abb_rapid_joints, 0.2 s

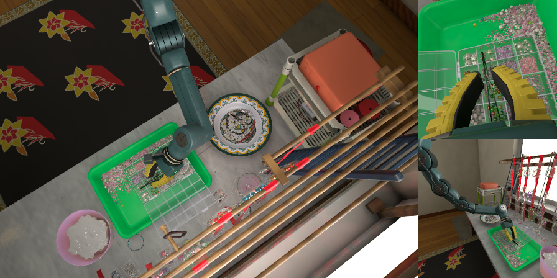R joints 11 19 8 49 -43 -70 89, 427 -282 39, 3 -67 -74, -100 -5 0, 17. Torso joints 10. Base. Camera 652 -228 1048, -23 17 -96, 54 84 2
MoveAbsJ [11.1,18.9,7.8,49.4,-43.4,-70.4,89.1], vmax, fine, tool0;
g_MoveTo 16.6;
Set_torso [9.6];
Set_base [0.0,0.0,0.0];

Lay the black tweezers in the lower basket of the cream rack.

MoveAbsJ [11.1,19.4,7.2,48.6,-43.7,-69.6,89.9], vmax, fine, tool0;
g_MoveTo 15.4;
Set_base [0.0,-0.2,0.0];
